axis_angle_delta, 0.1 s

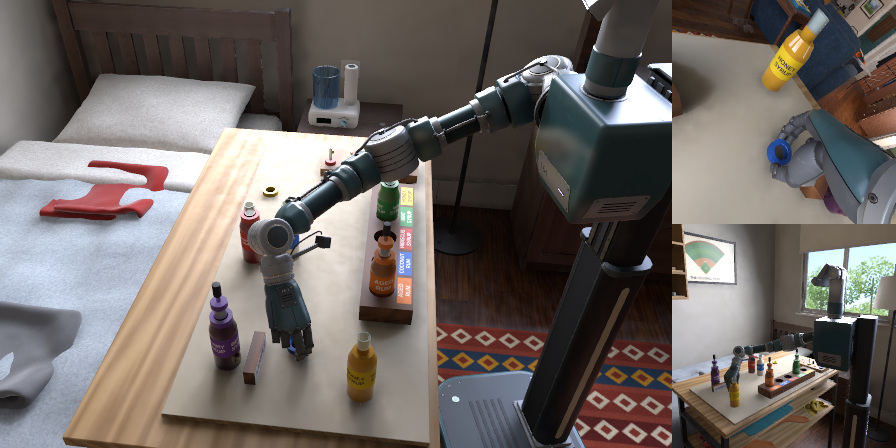R 599 98 27, 0 0 -100, -24 97 0, 36, tips 15 22 124, 23 72 125, 6 73 125, -10 40 64, -21 39 58. Base. Camera 630 845 934, -11 -77 -63, -99 13 2

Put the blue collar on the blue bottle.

position: 0.0 -0.1 0.9; gripper: 2.1; thumb: 0.0 0.8 -0.1; index: 0.0 -0.5 -0.1; middle: 0.0 -0.5 -0.1; ring: 0.0 0.0 -0.3; little: 0.0 0.0 -0.1
base: 0.0 0.0 0.0
